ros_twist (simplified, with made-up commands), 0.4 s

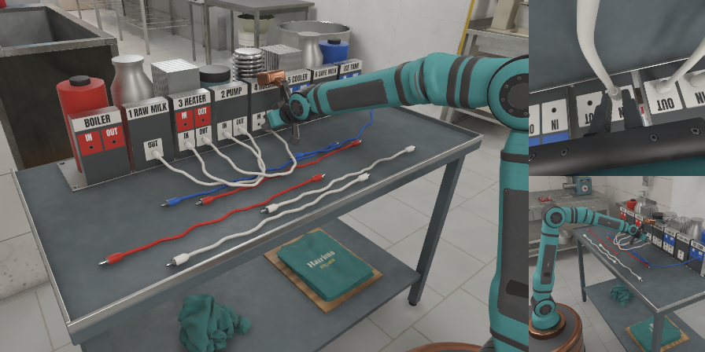R 835 354 64, 74 32 -59, -39 92 0, 16. Camera -299 642 568, 84 -21 -51, -23 -97 2

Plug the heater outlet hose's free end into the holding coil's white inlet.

twist: {linear: {x: 0.028, y: 0.012, z: 0.001}, angular: {x: 0.00, y: 0.02, z: 0.00}}
gripper: {position: 0.000}
